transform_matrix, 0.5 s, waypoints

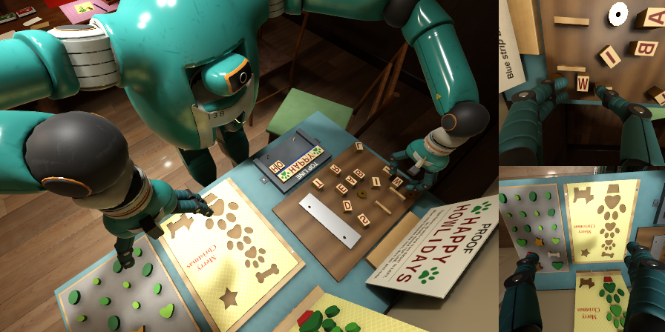R 371 -289 265, 0 0 -100, 0 100 0, 126, tips 0 -75 146, 12 74 147, -12 74 147. L 566 289 63, 0 0 -100, -100 0 0, 40, tips 0 29 146, 12 -28 147, -12 -28 147. Base. Camera 557 -248 664, -43 32 -85, 63 78 -3
right matrix: -1.000 0.002 0.000 0.371 0.002 1.000 0.001 -0.289 0.000 0.001 -1.000 0.265; gripper: 0.126; thumb: 0.000 -0.075 0.146; index: 0.012 0.074 0.147; middle: -0.012 0.074 0.147
left matrix: 0.004 -1.000 0.002 0.566 -1.000 -0.004 0.000 0.289 0.000 -0.002 -1.000 0.063; gripper: 0.040; thumb: 0.000 0.029 0.146; index: 0.012 -0.028 0.147; middle: -0.012 -0.028 0.147
base: 0.000 0.000 0.000

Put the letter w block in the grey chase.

left matrix: 0.180 -0.984 0.002 0.566 -0.984 -0.180 0.000 0.287 0.001 -0.002 -1.000 0.050; gripper: 0.033; thumb: 0.000 0.025 0.145; index: 0.012 -0.025 0.146; middle: -0.012 -0.025 0.146
